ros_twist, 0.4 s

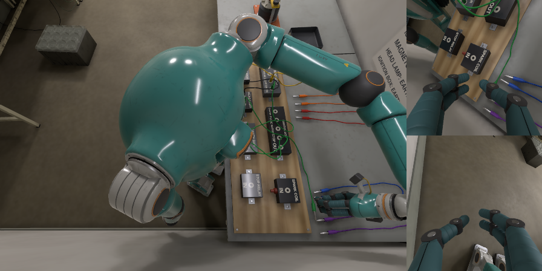R -128 -315 360, -67 7 -74, -38 82 43, 17, tips 0 -18 145, 12 16 146, -12 16 146. L 473 0 929, -45 -12 -88, 52 77 -37, 17, tips 0 18 146, 12 -17 146, -12 -17 147. Base. Camera 193 -199 1580, -22 29 -93, 86 50 -5

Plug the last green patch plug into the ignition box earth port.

right_twist: {linear: {x: 0.000, y: 0.000, z: 0.000}, angular: {x: 0.00, y: 0.00, z: 0.00}}
right_gripper: {position: 0.017}
right_thumb: {thumb_x: 0.000, thumb_y: 0.000, thumb_z: 0.000}
right_index: {index_x: 0.000, index_y: 0.000, index_z: 0.000}
right_middle: {middle_x: 0.000, middle_y: 0.000, middle_z: 0.000}
left_twist: {linear: {x: 0.062, y: 0.016, z: -0.105}, angular: {x: -0.01, y: -0.82, z: -0.73}}
left_gripper: {position: 0.017}
left_thumb: {thumb_x: 0.000, thumb_y: 0.000, thumb_z: 0.000}
left_index: {index_x: 0.000, index_y: 0.000, index_z: 0.000}
left_middle: {middle_x: 0.000, middle_y: 0.000, middle_z: 0.000}
cmd_vel: {linear: {x: 0.000, y: 0.000}, angular: {z: 0.000}}
